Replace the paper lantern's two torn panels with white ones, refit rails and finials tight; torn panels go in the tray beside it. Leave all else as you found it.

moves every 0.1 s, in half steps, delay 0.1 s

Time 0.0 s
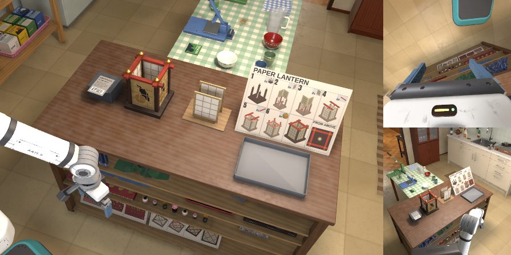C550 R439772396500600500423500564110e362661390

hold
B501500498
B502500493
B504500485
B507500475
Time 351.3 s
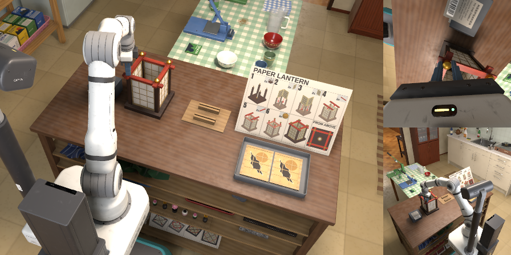C550 R449768550500600500503500600021e445671465

R500500500500626500500
R500500500500628500500
R500500500500624500500
R500500500500604500500
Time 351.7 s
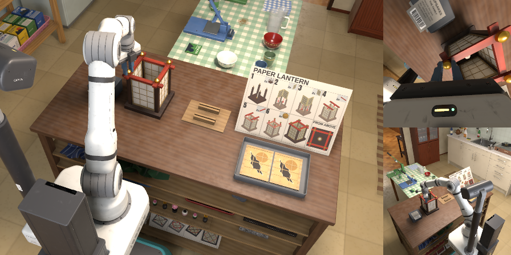C550 R449768550500600500579500561021e445671465

R500500500500580500500
R500500500500546500500
hold
hold
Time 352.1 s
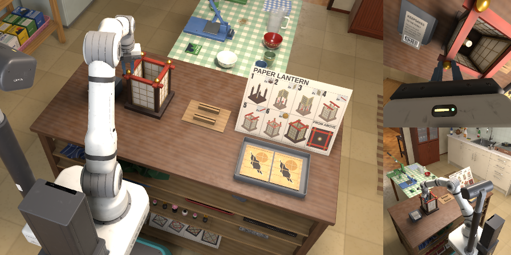C550 R449768550500600499598500517021e445671465

hold
R500500500500472500510
R500500500500442500500
R500500500500410500500
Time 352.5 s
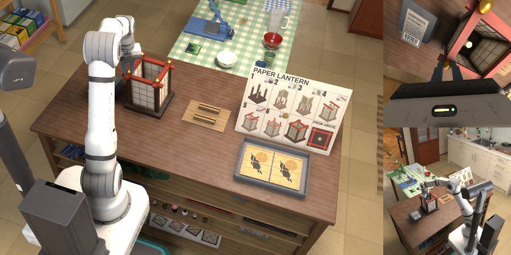C550 R449768550500600500596500529021e445671465

R500498500500388500500
R500498500499376502500
R500498500499374502500
R500500500500374500500
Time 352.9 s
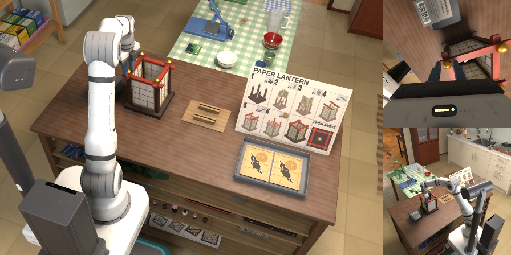C550 R449768550500600499548501588031e445671465

R499500497500372500500
R499500497500372500500
R500500500500374500500
R502500501500374500500
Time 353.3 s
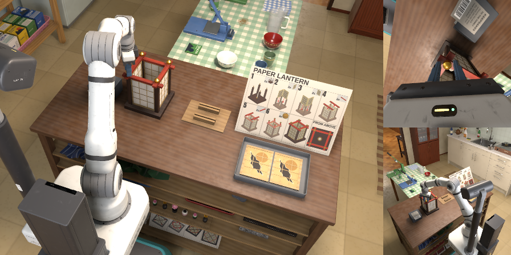C550 R449768550500600500462500593031e445671465

R500500500500374500500
R500500500500374500500
R500498500500374500500
R500498500500372500500
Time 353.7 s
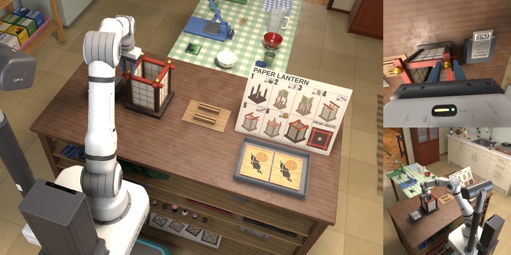C550 R449768550500600500405500530031e445671465

R500498500500372500500
R500500500500374500500
R500500500500374500500
R500500500500374500500
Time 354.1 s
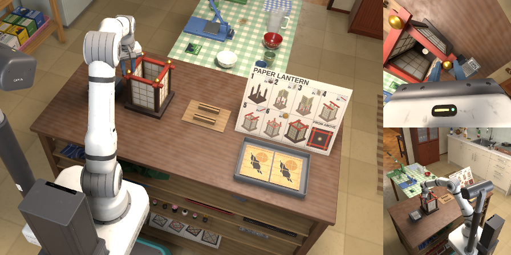C550 R449768550500600500417500445031e445671465

R500500500500374500500
R500500500500374500500
R500500500500376500500
R499500497501394498500
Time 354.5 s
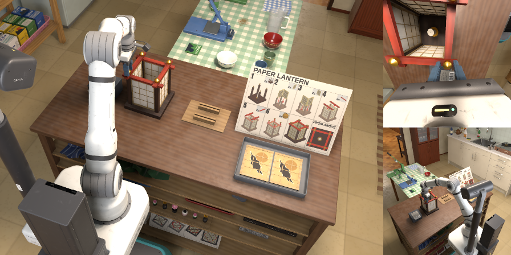C550 R449768550499600500490499401031e445671465

R499500497501424498469
R498498499500482500500
R502498501500538500500
R502500501500586500500
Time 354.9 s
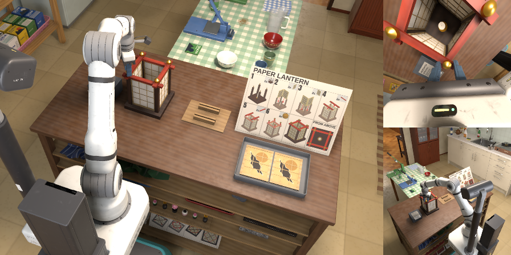C550 R449768550500600500526500403026e445671465

R500500500500612500500
R500500500500626500500
R500500500500628500500
R500500500500626500500
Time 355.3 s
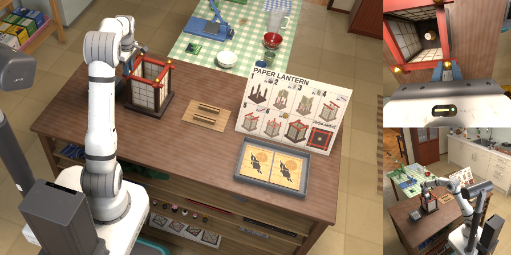C550 R449768550500600500451500413020e445671465

R500500500500626500500
R500500500500626500500
R500500500500628500500
R500500500500628500500
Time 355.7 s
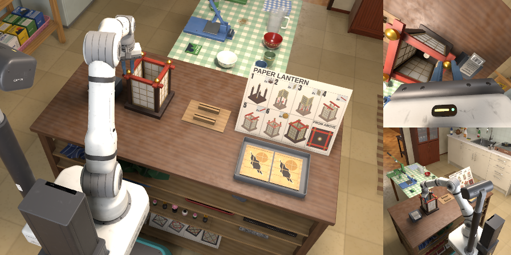C550 R449768550500600500401500483020e445671465

R500500500500626500500
R500500500500626500500
R500500500500626500500
R500500500500628500500
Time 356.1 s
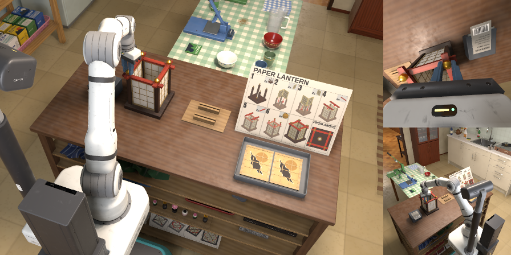C550 R449768550500600500425500566020e445671465

R500500500500628500500
R500500500500626500500
R500500500500626500500
R500500500500626500500
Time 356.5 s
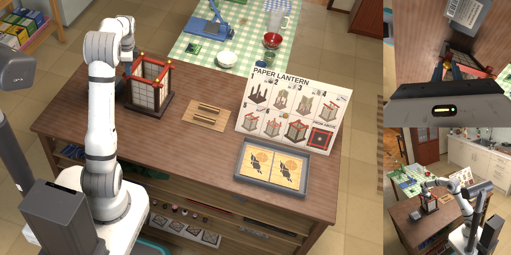C550 R449768550500600500503500600020e445671465

R500500500500628500500
R500500500500628500500
R500500500500624500500
R500500500500606500500
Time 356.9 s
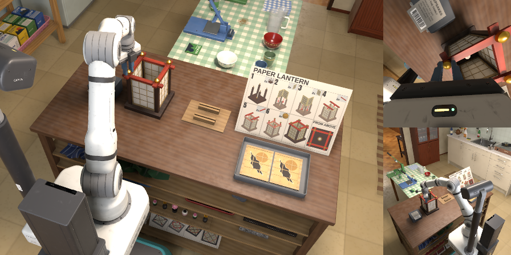C550 R449768550500600500579500561021e445671465

R500500500500582500500
R500500500500548500500
hold
hold
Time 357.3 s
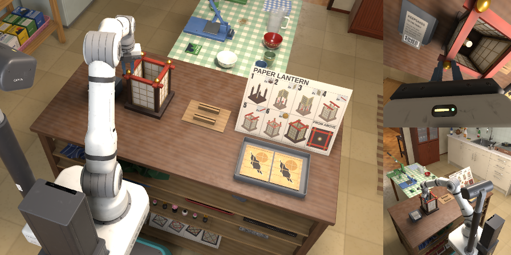C550 R449768550500600500598500518021e445671465

hold
R500500500500502500519
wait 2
R500500500500500500500
hold
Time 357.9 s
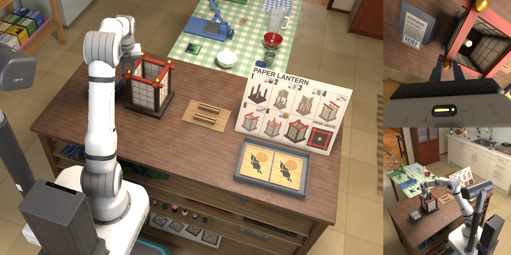C550 R449768550500600500599500517031e445671465

hold
R501490498
R501474498
R503452507500490500500
